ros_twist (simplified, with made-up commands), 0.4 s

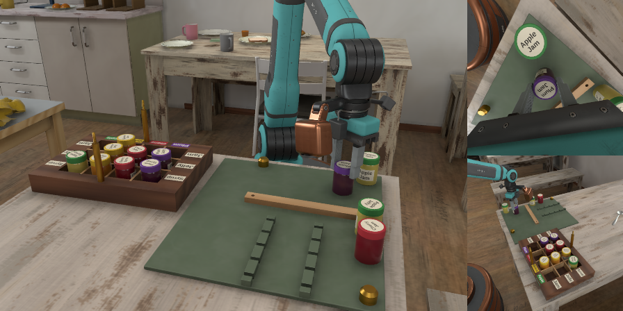R 562 326 65, 0 0 -100, 52 86 0, 43. Camera 1388 472 467, -82 -40 -42, -44 90 -1

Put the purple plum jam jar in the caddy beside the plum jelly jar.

twist: {linear: {x: 0.003, y: -0.016, z: 0.052}, angular: {x: 0.00, y: 0.00, z: 0.00}}
gripper: {position: 0.038}
